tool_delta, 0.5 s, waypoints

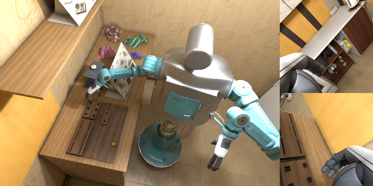R -265 1109 729, 0 100 1, -92 0 -40, 47, tips 15 16 125, 24 78 125, 6 78 125. L 383 798 233, 0 100 0, 33 0 94, 96, tips 15 12 123, 21 -106 124, 4 -106 125. Base. Camera 1271, 5 82 58, 100 -7 0

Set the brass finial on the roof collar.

R692496519500500459501t500500500i500501500m500501500 L500500500 B500500500
